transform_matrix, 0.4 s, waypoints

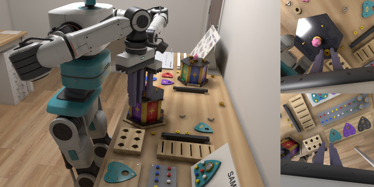R 349 -389 287, 0 0 -100, -48 -88 0, 16. L 344 -82 159, 0 0 -100, 86 -50 0, 24. Base. Camera 471 -1092 683, -13 88 -46, 99 17 4
right matrix: 0.878 -0.479 0.003 0.349 -0.479 -0.878 -0.002 -0.389 0.003 0.000 -1.000 0.287; gripper: 0.016
left matrix: 0.504 0.864 0.000 0.344 0.864 -0.504 0.003 -0.082 0.002 -0.001 -1.000 0.159; gripper: 0.024
base: 0.000 0.000 0.000

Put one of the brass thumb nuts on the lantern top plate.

right matrix: 0.878 -0.478 0.002 0.349 -0.478 -0.878 -0.002 -0.389 0.003 0.001 -1.000 0.287
left matrix: 0.990 0.142 0.001 0.345 0.142 -0.990 0.001 -0.082 0.001 -0.001 -1.000 0.159; gripper: 0.014
